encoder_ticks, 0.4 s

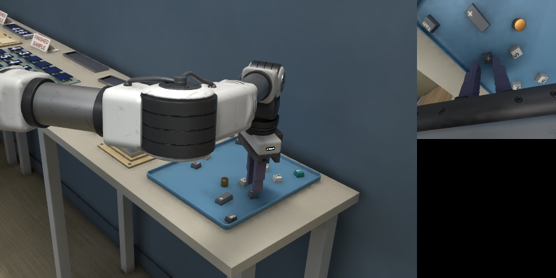R joints 56 94 -99 100 -87 80 -125, 751 -53 42, -1 1 -100, 19 98 1, 21. Torso joints 625. Base. Camera 225 -798 593, 43 78 -45, 88 -47 3
2680,3121,917,3186,1062,2956,623,21,625,0,0,2048

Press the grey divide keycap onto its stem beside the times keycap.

2678,3119,911,3185,1055,2952,630,21,625,0,0,2048
